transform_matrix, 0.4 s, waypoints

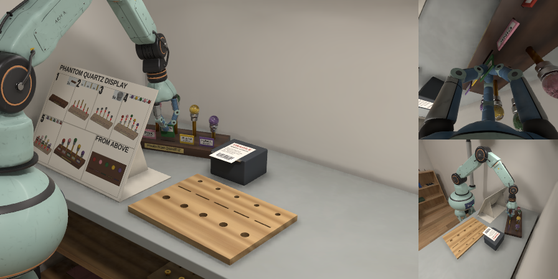R 567 88 76, 11 -11 -99, 94 34 7, 0, tips 0 -9 146, 5 4 145, -4 3 145. Base. Camera -584 -999 683, 72 58 -38, 63 -78 1
matrix: -0.324 0.939 0.113 0.567 0.935 0.336 -0.112 0.088 -0.143 0.069 -0.987 0.076; gripper: 0.000; thumb: 0.000 -0.009 0.146; index: 0.005 0.004 0.145; middle: -0.004 0.003 0.145
base: 0.000 0.000 0.000

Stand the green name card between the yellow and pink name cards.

matrix: -0.346 0.930 0.123 0.566 0.918 0.363 -0.160 0.089 -0.194 0.057 -0.979 0.070; gripper: 0.040; thumb: 0.000 0.020 0.124; index: -0.028 -0.016 0.111; middle: 0.028 -0.017 0.111
